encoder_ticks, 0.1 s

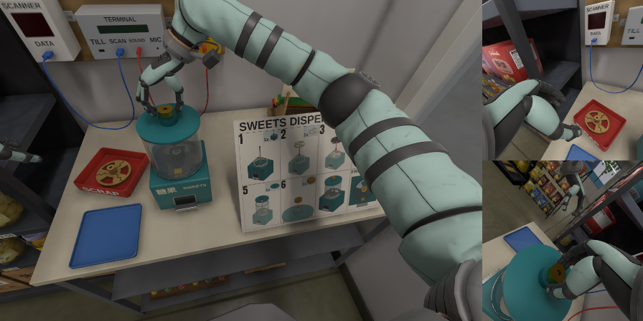R joints 89 36 -49 72 129 -95 -3, 549 -10 288, -1 -1 -100, 7 100 -1, 38, tips 12 14 104, 18 64 106, 4 65 105. L joints 54 73 -29 132 85 -112 154, 500 239 279, 40 -41 -82, -70 -71 1, 46, tips 13 -10 105, 18 -68 105, 3 -69 105. Torso joints 244. Base. Head -19 42. Camera 137 -27 567, 61 -24 -75, -32 -95 4
3055,2452,1496,2871,3513,965,2010,38,12,14,104,18,64,106,4,65,105,2666,2873,1722,3551,3011,777,3806,46,13,-10,105,18,-68,105,3,-69,105,244,0,0,2048,1832,2526

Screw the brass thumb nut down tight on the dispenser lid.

3099,2359,1515,2663,3707,735,1767,38,12,14,104,18,64,106,3,65,105,2665,2874,1723,3552,3011,778,3805,46,13,-10,105,18,-68,105,3,-69,105,244,0,0,2048,1833,2526
